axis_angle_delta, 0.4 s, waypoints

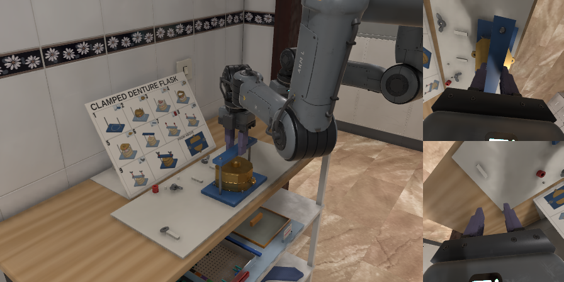R 414 -300 141, 24 0 -97, 43 89 11, 44. L 374 -2 140, 0 -1 -100, -100 -1 0, 32. Base. Camera -168 791 633, 56 -70 -44, -78 -62 -1

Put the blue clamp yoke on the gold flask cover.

right position: 0.0 0.0 0.0
left position: 0.0 0.0 -0.8; rotation: -0.33 -0.92 -0.22 0.1; gripper: 0.0
base: 0.0 0.0 0.0
